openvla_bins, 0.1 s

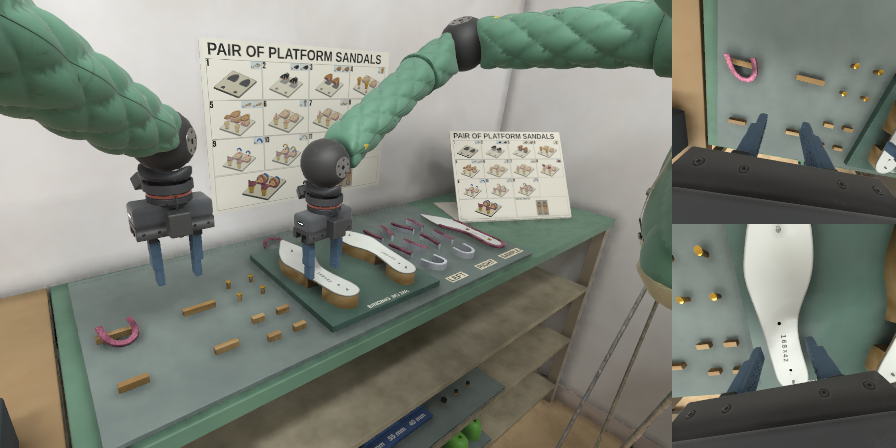R -27 85 768, -4 93 37, 71 -24 66, 58. L -250 76 615, -4 93 37, 80 -19 57, 46. Camera 441, 4 -93 -37

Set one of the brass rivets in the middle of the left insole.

132 116 127 128 128 128 135 135 124 139 128 128 128 54
